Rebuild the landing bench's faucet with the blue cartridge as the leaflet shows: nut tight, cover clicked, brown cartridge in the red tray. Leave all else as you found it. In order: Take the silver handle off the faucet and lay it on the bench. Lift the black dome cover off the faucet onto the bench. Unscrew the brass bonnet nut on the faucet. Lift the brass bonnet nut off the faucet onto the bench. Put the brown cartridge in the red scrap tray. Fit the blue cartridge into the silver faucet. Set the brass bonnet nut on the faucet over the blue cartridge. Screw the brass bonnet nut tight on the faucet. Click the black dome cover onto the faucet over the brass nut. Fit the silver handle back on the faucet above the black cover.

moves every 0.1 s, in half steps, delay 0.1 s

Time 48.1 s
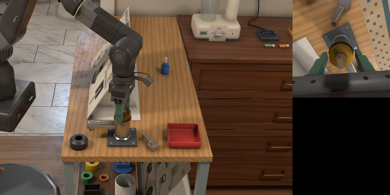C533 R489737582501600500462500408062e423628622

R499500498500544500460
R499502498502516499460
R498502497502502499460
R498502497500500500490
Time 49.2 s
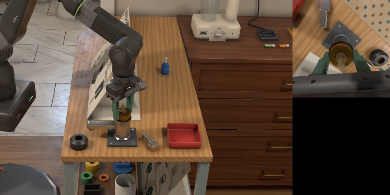C533 R489736582500600500431500428051e423628622

R498502497500420500500
R498502497500396500500
R498502497500386500500
R498502497500382500500
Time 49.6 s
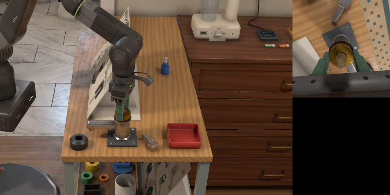C533 R489736582500600500482500402051e423628622

R498502497500380500500
R498502497500380500500
R498502497500380500500
R498502497500380500500
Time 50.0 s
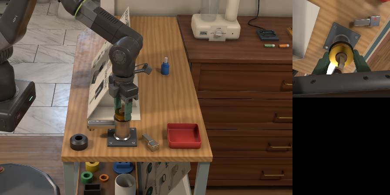C533 R489736582500600500572500430051e423628622

R498502497500380500500
R498502497499382498500
R498502497499382498500
R498502497499380498500
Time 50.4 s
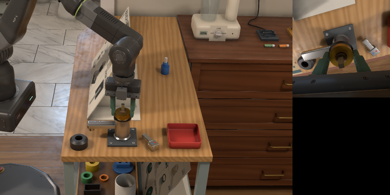C533 R489736582500600500600500499051e423628622

R498502497499382498500
R498502497499400498500
R498502497500422500511
R498502497500454500500
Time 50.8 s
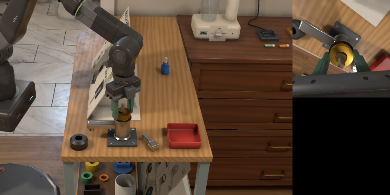C533 R489736582500600500568500574051e423628622

hold
hold
hold
hold
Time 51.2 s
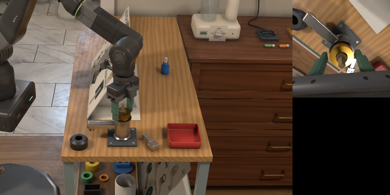C533 R488736582500600500562500578062e423628622

R499502498500506500500
R499502498500538500500
R499500498500576500500
R499500498500600500500
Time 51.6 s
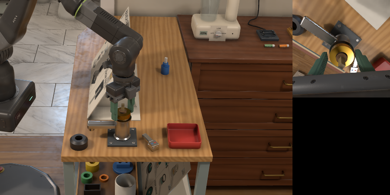C533 R488736582500600500581500558062e423628622

R499500498500612500500
R499502498500618500500
R499502498500618500500
R499502498502618499500
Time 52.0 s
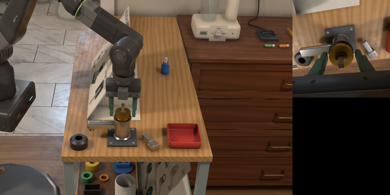C533 R489736582500600500597500478062e423628622

R498502497502618499500
R498502497500618500500
R499500498500618500500
R497500500500618500500
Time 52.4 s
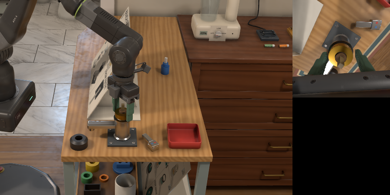C533 R489736582500600500546500411062e423628622

R496502498500620500500
R499502498500620500500
R499502498502614499500
R499502498502598499500
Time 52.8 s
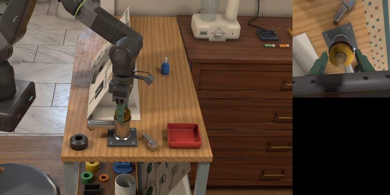C533 R489736582500600500462500408062e423628622

R498500497500578500460
R499500498500544500460
R499502498502514499460
hold
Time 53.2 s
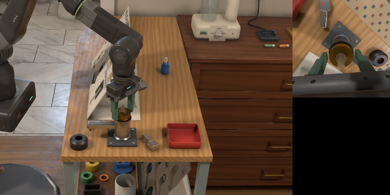C533 R489736582500600500431500428062e423628622

R498502497500500500500
R498500497500500500460
R498500497500494500490
R498500497500462500490
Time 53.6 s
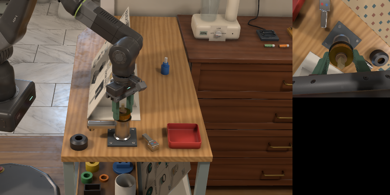C533 R489736582501600500431501427051e423628622

R498500497500424500490
R498500497498398501500
R498500497498386501500
R498500497500382500500
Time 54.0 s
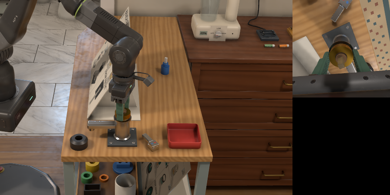C533 R489736582500600500482500402051e423628622

R498500497499382498500
R498500497497382500500
R498500497497382500500
R498500497497380500500
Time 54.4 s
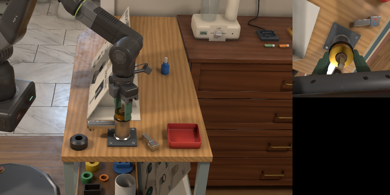C533 R489736582500600500564500423051e423628622

R498500497499380498500
R498500497499382498500
R498498497499382498500
R498498497499382498500
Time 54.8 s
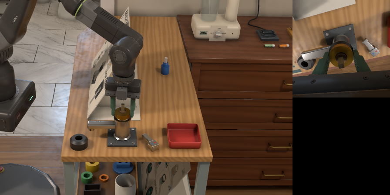C533 R489736582500600500599500511051e423628622

R498496497499384498500
R498498497500400500500
R498498497500424500500
R498500497500458500500
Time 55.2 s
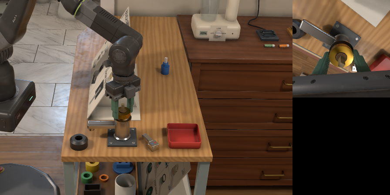C533 R488736582500600500567500574051e423628622

R499500498500484500500
R499500498
hold
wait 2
R499500498
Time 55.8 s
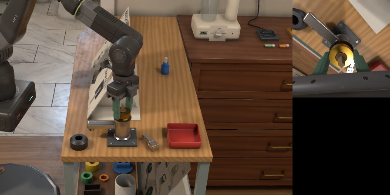C533 R489735582500600500562500578051e423628622

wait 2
R499480498
R499462498
R499450498
R494450499500502500500
R477448506500512500500
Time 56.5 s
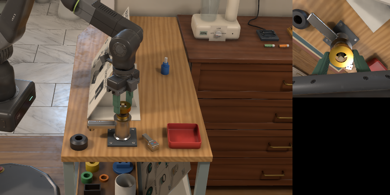C533 R489727582501600500562500578051e419625623

R454452516500522500500
R427474530500530500500
R412500537500534500500
R413536536501536502500
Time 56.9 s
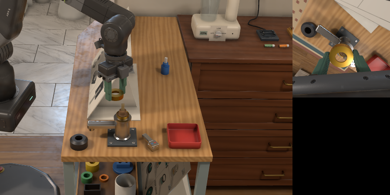C533 R477720587501600499575500566051e406617629

R424564530501538502500
R443588522501538502500
R458596515500536500500
R472604510500536500500
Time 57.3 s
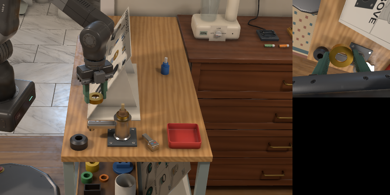C533 R464731593500600500589500546051e403616630

R482604507500536500500
R490588503500530500500
R494568499500522500500
R496548498502512499500
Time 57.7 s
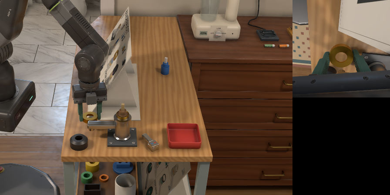C533 R460752595500600500597500522051e414622626

R499532498
R499516498
hold
hold
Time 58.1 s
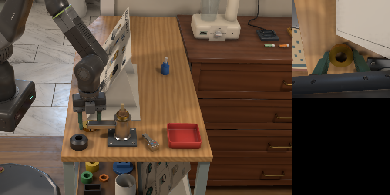C533 R460760595500600500599500517051e419625624

R499502498500500500516
hold
hold
hold
hold
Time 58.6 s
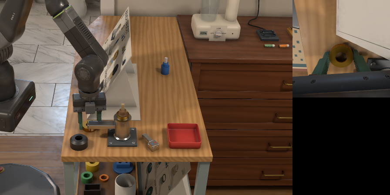C533 R460760595500600500599500517054e420625624

hold
R498496497
R498476497
R500452497500502500500
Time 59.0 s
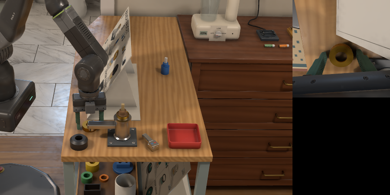C533 R460759595500600500599500517067e419625624

R506426495500504500500
R515406490500506500467
R530398483500508500500
R545402477500508500500
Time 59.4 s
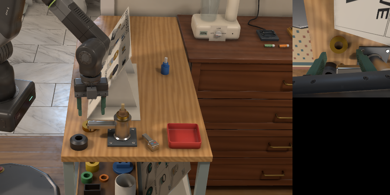C533 R462742594500600500599500514065e410619628

R562414469500508500500
R574426464500508500500
R581444461501508502500
R580464462501506502500
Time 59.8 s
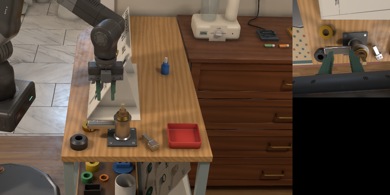C533 R479722587500600500600500507034e410620627

R563492470500504500500
R541512480500504497500
R517514489
hold
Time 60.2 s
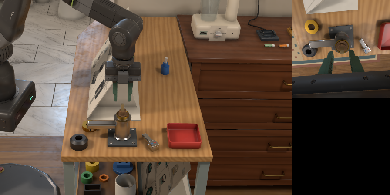C533 R489722582500600500600500504034e418624624

R498502497500500500500
hold
R499502498500500500496
R499502498506500501500
R497504500514500502500
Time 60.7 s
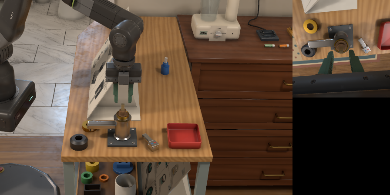C533 R489722582500600500600500504034e418624623

R500506500523500500500
R498508501528498500500
R498508501532498502500
R498508501532500502500
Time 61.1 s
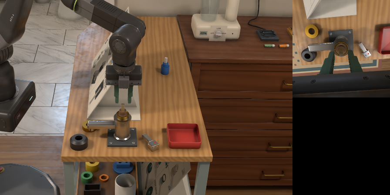C533 R489723583499598517600500505030e421628618

R500512500526500500500
R497516500518500501500
R497526500
R498532497
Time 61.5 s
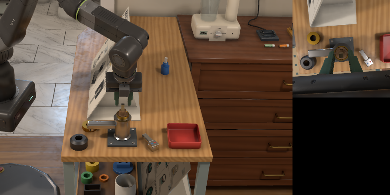C533 R489726583498594534600500505030e424632613

R498522497
hold
hold
R499502498500500500470
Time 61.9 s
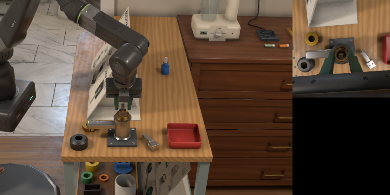C533 R489730583498594534600500505030e425632612

hold
hold
hold
hold
hold
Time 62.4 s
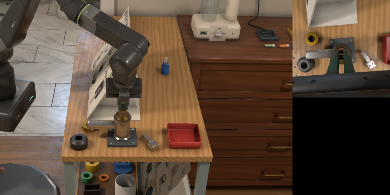C533 R489730583498594534600500505009e425632612

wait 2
R499480498
R499460498
R496446498
R500446497
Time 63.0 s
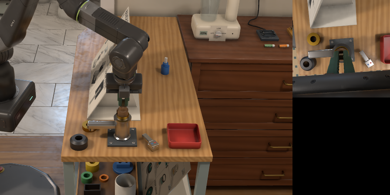C533 R489723583498594534600500505009e423630613

R520460497500506500500
R544480498500514500500
R571502499502522499500
R590516500502526499500
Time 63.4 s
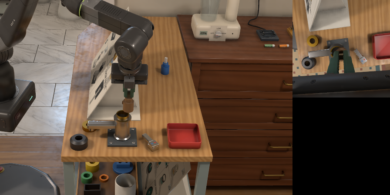C533 R497717583501594534600500496009e426633613

R598526498502528499500
R598532498500528500500
R597538500499530498500
R595542501500530497500
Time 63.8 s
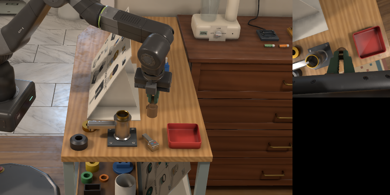C533 R516723583507594533598501478009e436641611

R588546499500528497500
R580548498500526500500
R557544498500522500500
R533536497500516497500
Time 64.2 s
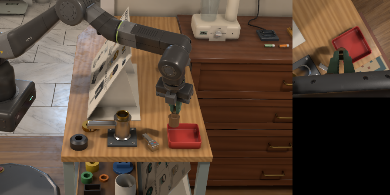C533 R534732583513594531591501459009e447655610

R513520497
hold
hold
hold
R499524498
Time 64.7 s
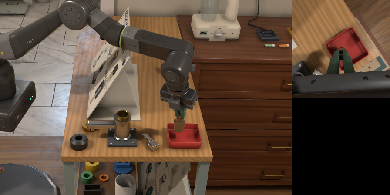C533 R537736583516594530589500454009e450659610

R499546498
R500550497
R498536497
R498520497
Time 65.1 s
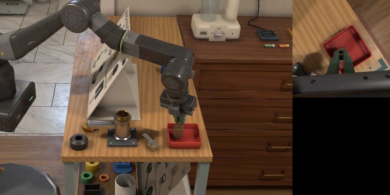C533 R537744583516594531589500455009e452662609

hold
hold
R499502498500500500521
hold
hold
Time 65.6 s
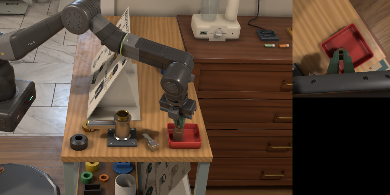C533 R537745583516594530589500454009e452662609

hold
R499500498
hold
R499492498
R499478498
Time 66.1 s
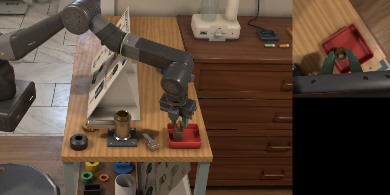C533 R537745583516594530589500454030e452662609

R499470498
R499470498
R499478498
hold
